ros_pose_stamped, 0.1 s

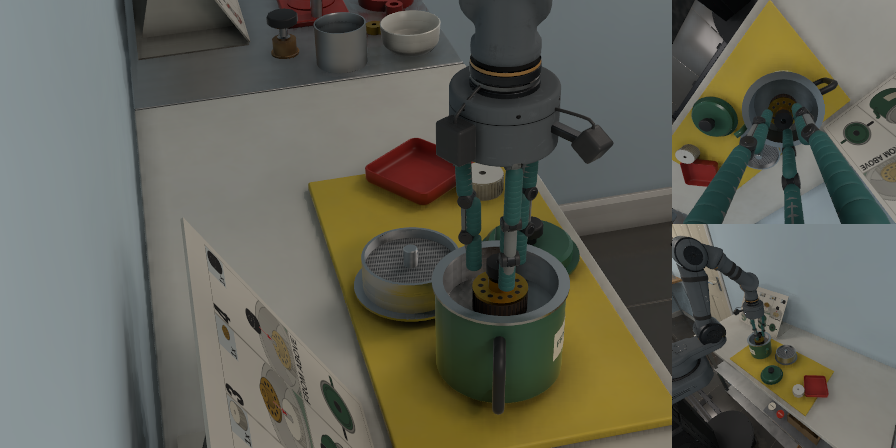R 442 25 149, 0 0 -100, -20 98 0, 37. Base. Camera 513 933 815, 8 -82 -56, -100 -6 -6
pose: {position: {x: 0.4417, y: 0.0251, z: 0.1487}, orientation: {x: -0.099, y: 0.995, z: 0.002, w: 0.002}}
gripper: {position: 0.0367}
base: {forward: 0.0000, left: 0.0000, turn_left: 0.000}

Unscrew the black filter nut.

pose: {position: {x: 0.4410, y: 0.0258, z: 0.1487}, orientation: {x: 0.132, y: 0.991, z: 0.001, w: 0.002}}
base: {forward: 0.0000, left: 0.0002, turn_left: 0.000}
